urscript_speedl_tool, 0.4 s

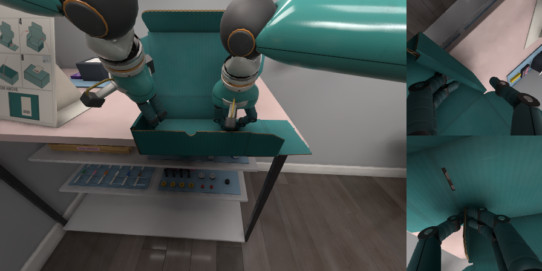R 69 227 343, 5 91 42, -98 -3 17, 0, tips 0 -21 144, 12 -6 141, -12 -6 143. L -140 175 334, -16 81 57, -67 -51 54, 57, tips 0 37 145, 12 -38 146, -12 -36 147. Base. Head 0 38. Camera 1047, 0 62 79, 100 0 0

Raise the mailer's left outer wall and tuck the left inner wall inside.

speedl(in_tool([0.000, 0.000, 0.000, 0.00, 0.00, 0.00]), a=5) # right
rq_move(255) # right
set_thumb([0.000, 0.000, 0.000]) # right
set_index([0.000, 0.000, 0.000]) # right
set_middle([0.000, 0.000, 0.000]) # right
speedl(in_tool([-0.014, 0.006, -0.005, -0.04, -0.03, 0.37]), a=5) # left
rq_move(168) # left
set_thumb([0.000, 0.000, 0.000]) # left
set_index([0.000, 0.008, 0.001]) # left
set_middle([0.000, 0.000, 0.000]) # left
set_base([0.000, 0.000, 0.000])
set_head([0.00, 0.00])
